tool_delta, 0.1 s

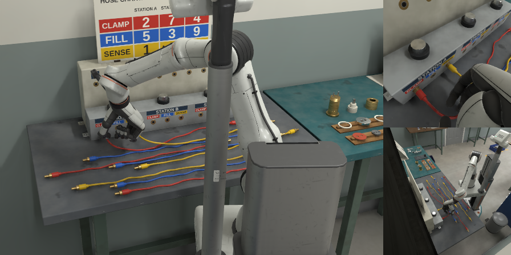R -260 878 1478, -47 88 0, 66 35 66, 9, tips 24 45 154, 25 89 156, 9 62 105, -14 57 94, -31 56 84. Base. Camera 926, 1 49 87, 100 -2 0

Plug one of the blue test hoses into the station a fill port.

R484496497501494482501i500501500m500500500r500500500l501500499 B500500500
